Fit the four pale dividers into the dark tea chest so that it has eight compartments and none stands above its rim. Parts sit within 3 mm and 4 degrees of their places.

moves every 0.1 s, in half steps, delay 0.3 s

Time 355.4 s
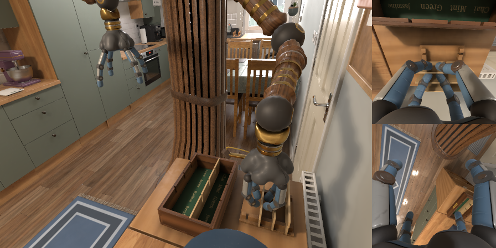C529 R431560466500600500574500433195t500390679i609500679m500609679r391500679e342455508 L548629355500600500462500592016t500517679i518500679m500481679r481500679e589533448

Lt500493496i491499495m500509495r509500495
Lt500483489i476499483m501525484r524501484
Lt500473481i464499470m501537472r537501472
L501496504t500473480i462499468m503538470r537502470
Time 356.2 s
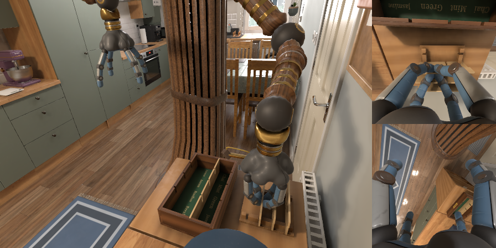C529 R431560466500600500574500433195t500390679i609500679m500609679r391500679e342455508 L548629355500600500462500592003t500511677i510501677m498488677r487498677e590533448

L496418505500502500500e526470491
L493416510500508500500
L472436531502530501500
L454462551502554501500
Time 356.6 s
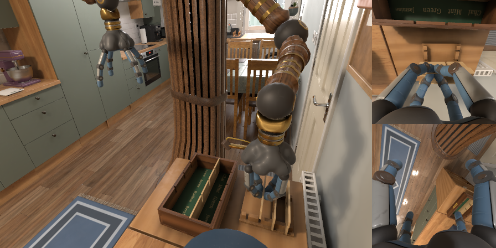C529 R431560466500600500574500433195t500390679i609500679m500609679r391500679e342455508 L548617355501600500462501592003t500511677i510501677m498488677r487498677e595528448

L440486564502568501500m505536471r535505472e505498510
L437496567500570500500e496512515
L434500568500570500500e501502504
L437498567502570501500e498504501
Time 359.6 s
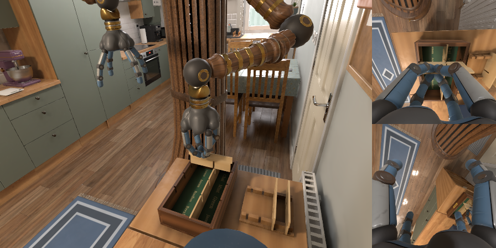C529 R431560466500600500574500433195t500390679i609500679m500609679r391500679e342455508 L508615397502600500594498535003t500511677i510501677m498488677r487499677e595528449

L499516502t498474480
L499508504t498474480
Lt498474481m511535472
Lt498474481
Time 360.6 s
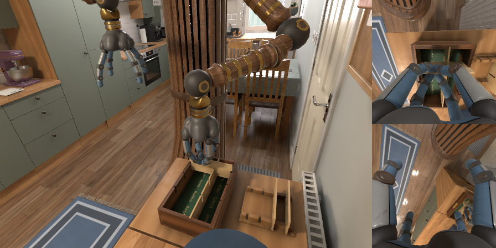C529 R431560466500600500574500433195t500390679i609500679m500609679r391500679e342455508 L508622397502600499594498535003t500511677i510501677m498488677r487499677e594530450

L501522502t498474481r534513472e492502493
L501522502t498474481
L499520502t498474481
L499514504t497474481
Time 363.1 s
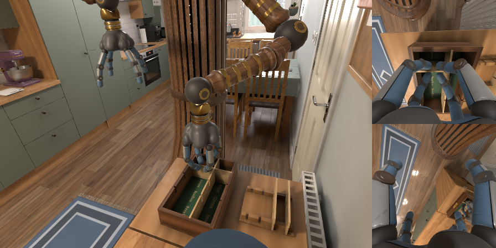C529 R431560466500600500574500433195t500390679i609500679m500609679r391500679e342455508 L508625397502600499594498535025t500522679i522500679m500478679r477500679e593530450

L577478456499436502500e510510538
L583494451499430502500e502518542
L583498449498428499500
L583498451498428499500
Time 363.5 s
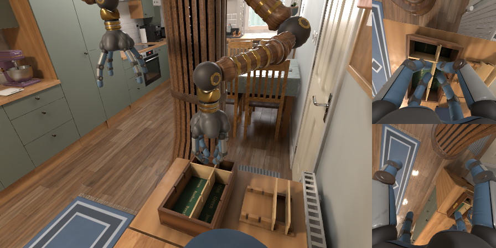C529 R431560466500600500574500433195t500390679i609500679m500609679r391500679e342455508 L519615390502600500577499564025t500522679i522500679m500478679r478500679e597530456

L582498453498428499500
L582498453498428499500
L585498452498430499500
L583500451498430499500e484514497
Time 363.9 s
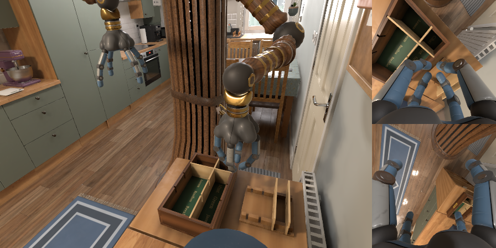C529 R431560466500600500574500433195t500390679i609500679m500609679r391500679e342455508 L535615380501600500538499593025t500522679i522500679m500478679r478500679e596534463

L575502455498436499500
L565504463498446499500
L542516477498464499500
L519526491498482499500
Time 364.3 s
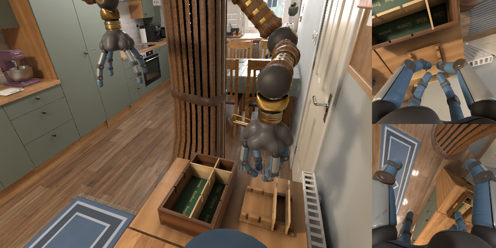C529 R431560466500600500574500433195t500390679i609500679m500609679r391500679e342455508 L555616368500600501479499598025t500522679i522500679m500478679r478500679e592539465

L504522499
L499510502
L497504503
L499504504
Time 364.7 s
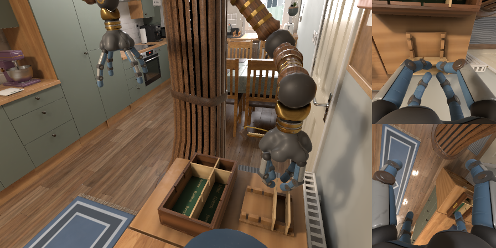C529 R431560466500600500574500433195t500390679i609500679m500609679r391500679e342455508 L561620364499600501462499592025t500522679i522500679m500478679r478500679e590540464

hold
hold
hold
L499506504
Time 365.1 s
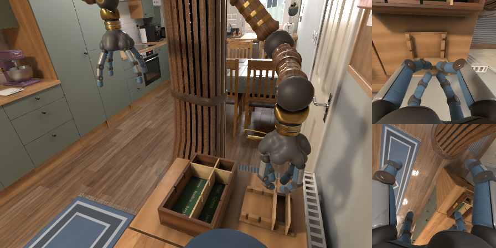C529 R431560466500600500574500433195t500390679i609500679m500609679r391500679e342455508 L561622364500600500462500593025t500522679i522500679m500478679r478500679e589541464

L501514504
L501522504
L499524502
L499522502
L501516502t500498500i497500500m500504500r503500500
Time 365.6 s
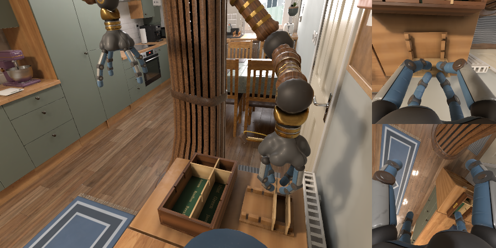C529 R431560466500600500574500433195t500390679i609500679m500609679r391500679e342455508 L561624364500600500462500593025t500522679i522500679m500478679r478500679e588541465

L501508504t500495500i495500500m500506500r505500500
Li494500500r505500500
Lt500495500i494500499m500506499r506500499
Lt500495500i494500499m500506499r506500499
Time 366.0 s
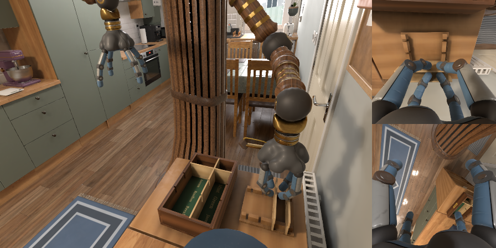C529 R431560466500600500574500433195t500390679i609500679m500609679r391500679e342455508 L561629364500600500462500593022t500521679i521500679m500479679r479500679e587542464

Lt500495500i494500500m500506500r505500500
Lt500496497i493500496m501507496r507500496
Lt500485490i478499485m501523484r522501485
Lt500476482i466499472m501536471r535501472
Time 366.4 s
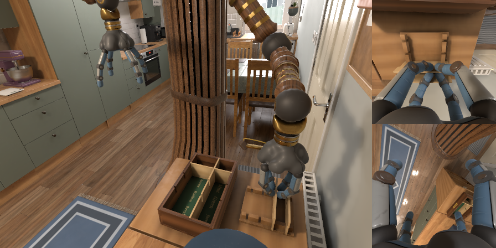C529 R431560466500600500574500433195t500390679i609500679m500609679r391500679e342455508 L561629364500600500462500593011t500515679i515500679m499485679r484500679e587542464

Lt500474481i463498470m502538469r536502471
L499494502i465497472
L499486504i466497473m502536471
L499474504
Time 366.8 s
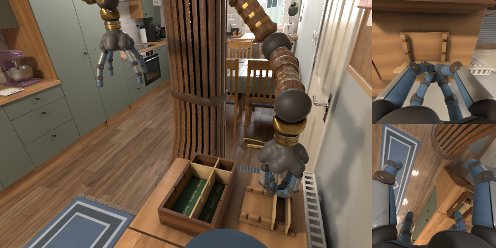C529 R431560466500600500574500433195t500390679i609500679m500609679r391500679e342455508 L561629364500600500462500593004t500512677i511502676m498488677r488499677e587542464

L499452504t500476483i466496473r535503473
L499430502500498500500
L499416504
L490416507500494500500m503536471r535504473
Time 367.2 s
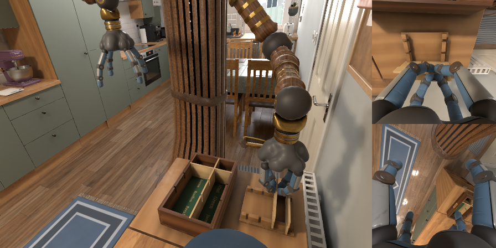C529 R431560466500600500574500433195t500390679i609500679m500609679r391500679e342455508 L561626364500600500462500593004t500512677i510502676m498488677r488498676e588541465

L462438516500472500500
L430464526500448500500
L410484530500434500500
L403494532500430500500i466495473m503536470r535505472
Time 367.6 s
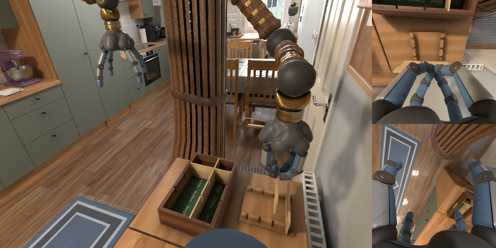C529 R431560466500600500574500433195t500390679i609500679m500609679r391500679e342455508 L559608365500600499457501590004t500512677i511502676m499488677r488498677e590540465

L403500534502430501500
L405500535502430501500
L405500533500430500500
L405500533500430500500i466494473r535506472
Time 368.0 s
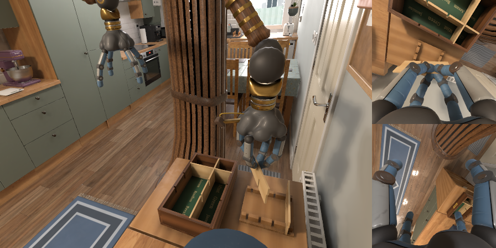C529 R431560466500600500574500433195t500390679i609500679m500609679r391500679e342455508 L540605371500600499419500559004t500512677i511502676m499488677r488498676e573552469

L405498533500430500500
L407498533501432498500
L416504532501438498500
L432512526500450500500
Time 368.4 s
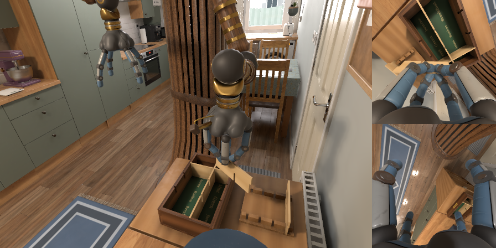C529 R431560466500600500574500433195t500390679i609500679m500609679r391500679e342455508 L519606377499600500400500509004t500512677i511502676m499488677r488498676e550562474

L460522517500470500500i466493473r535507472
L483528510500486500500e474502511
L496522505e490500507
L500512506e497500503
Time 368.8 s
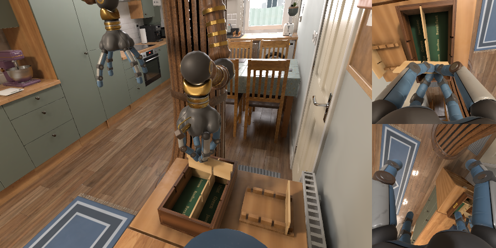C529 R431560466500600500574500433195t500390679i609500679m500609679r391500679e343455508 L502608383500600500405500467004t500512677i511502676m499488677r488499676e532566479

L503506505i467492473m504536470r535508472e502500501
L500504506e502500499
hold
hold
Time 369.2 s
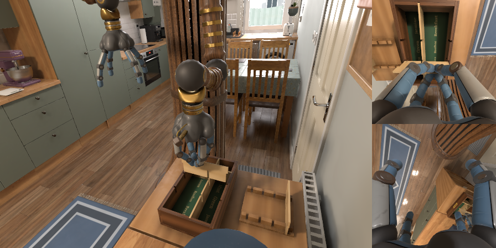C529 R431560466500600500574500433195t500390679i609500679m500609679r391500679e343455508 L501612383500600500407500464004t500512677i511502676m499488677r488499676e530566480

hold
hold
Lt499476482i467491473r535509472
hold
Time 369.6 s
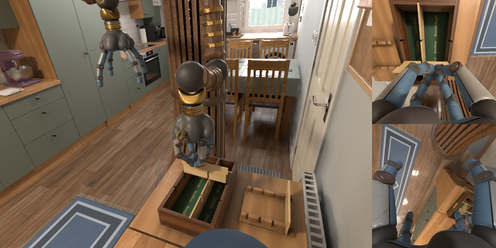C529 R431560466500600500574500433195t500390679i609500679m500609679r391500679e343455508 L501613383500600500407500464004t500512677i511502676m499488677r488499676e530566480

L502500507
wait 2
Lt499476483i467490473m505536470r535510472
L502498507
hold
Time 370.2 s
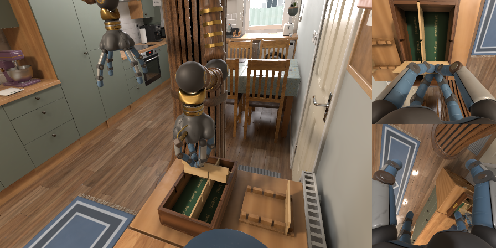C529 R431560466500600500574500433195t500390679i609500679m500609679r391500679e343455508 L501613383500600500407500464004t500512676i511502676m499488677r488499676e530566481

L500500506499500498500
L500502508
L500504508501500498500
L498504508501500498500t499476483i467489473r535511472
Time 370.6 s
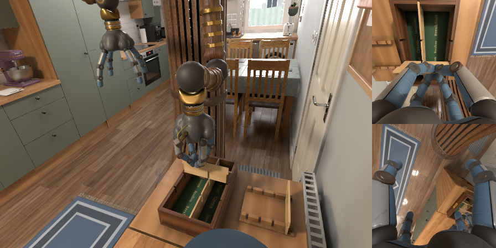C529 R431560466500600500574500433195t500390679i609500679m500609679r391500679e343455508 L501613383501600500407501464004t500512676i511502676m499488677r488499677e531566481

L498512508
L500520506
L501526504
L500528506
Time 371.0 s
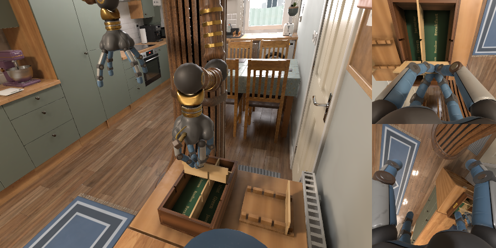C529 R431560466500600500574500433195t500390679i609500679m500609679r391500679e343455508 L501615383502600500407502464004t500512677i511502676m499488677r488499677e530566481

L500526506
L501518504t499476483i467488474m506537470r535512472
hold
L501500504
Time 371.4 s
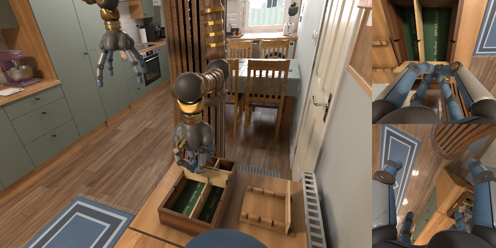C529 R431560466500600500574500433195t500390679i609500679m500609679r391500679e343455508 L501621384502600500407502464004t500512677i511502676m499488677r488499677e533566481

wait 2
Lt499476483i467487473
Lt499476483r535513471
L499496504t499476483
Lt499476483
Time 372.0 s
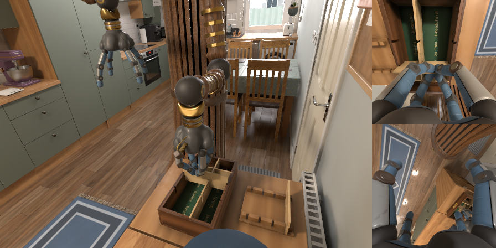C529 R431560466500600500574500433195t500390679i609500679m500609679r391500679e343455508 L501622384502600500407502464004t500512677i511501676m499488677r488499677e534566482

Lt499476483i467486473
L501498504t499476483m507537470
Lt499476483
Lt499476483
L501502504t499476483r535514471e495500496
L501506504501502498500t499476483e495500496
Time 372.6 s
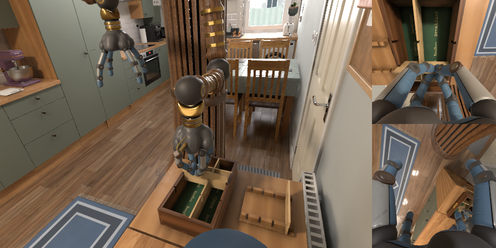C529 R431560466500600500574500433195t500390679i609500679m500609679r391500679e343455508 L501622383502600500407502464004t500512677i511501676m499488677r488499676e533566482

L501512504t499476483
L501516504t499476483i467485473
L500520506t498476483
L500522506t498476483
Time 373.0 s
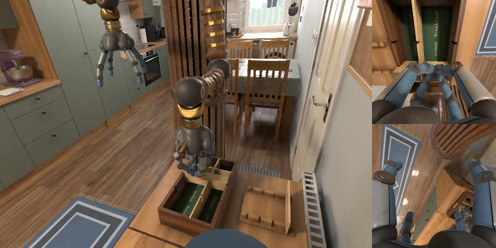C529 R431560466500600500574500433195t500390679i609500679m500609679r391500679e343455508 L501624383503600501406503465004t500512677i511501676m499488677r488499677e533566481

L501522504t498476483
L501518504t498476483r535515471
L501510504t498476483
L501502504t498476483
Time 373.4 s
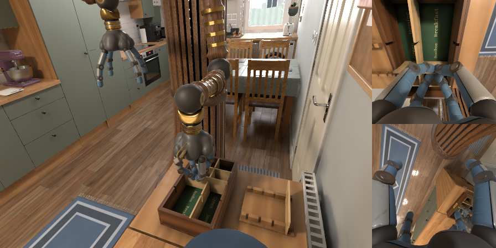C529 R431560466500600500574500433195t500390679i609500679m500609679r391500679e343455508 L501629383503600501406503465004t500512677i511501676m499488677r488499677e534566481

Lt498476483i467484473m508537469
Lt498476483
Lt498477484i467487474m505536471r535513472
Lt499488493i484496490m504519488r518504489
Lt500501500i499500500m500501500r501500500
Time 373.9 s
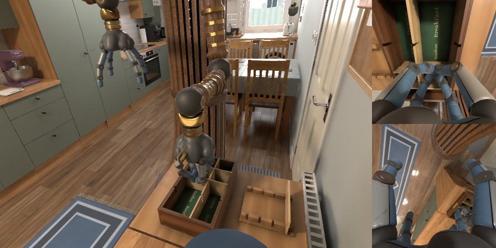C529 R431560466500600500574500433195t500390679i609500679m500609679r391500679e343455508 L501630383503600501406503465005t500513677i511502677m499488677r488499677e534566481

Li501500500m500499500r499500500
Lt500501500i502499500m500499500r499501500
Lt500501499i502499499m501499499r499501499
Lt500502499i503499499m501498499r498501499
Lt500506500i507498501m501493500r494501500
Lt500508502i509498502m502491501r492502501
Lm501493501r493501502
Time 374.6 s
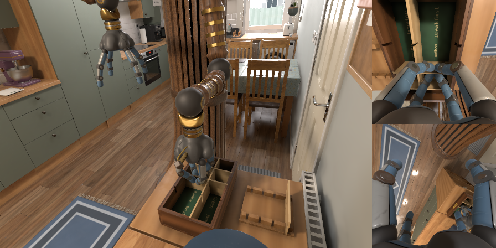C529 R431560466500600500574500433195t500390679i609500679m500609679r391500679e343455508 L501631383503600501406503465010t500515677i514502677m498485678r485498677e534566481

Lt500502501i503499501m501497501r497501501
L499490504i501500501r499500501
L499480504
L501460504e492500498
